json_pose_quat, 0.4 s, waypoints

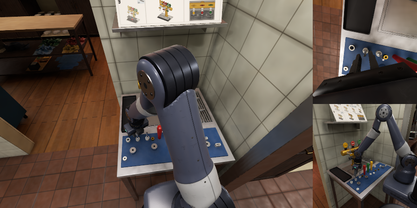R 432 194 85, 16 8 -98, 46 -89 0, 24. Base. Head -8 47. Camera 19 144 756, 67 -9 -74, -13 -99 0
{"arm": {"position": [0.432, 0.194, 0.085], "rotation": [0.019, -0.968, -0.236, -0.086], "gripper": 0.024}, "base": [0.000, 0.000, 0.000], "head": [-0.132, 0.827]}

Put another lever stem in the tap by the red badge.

{"arm": {"position": [0.435, 0.195, 0.069]}}
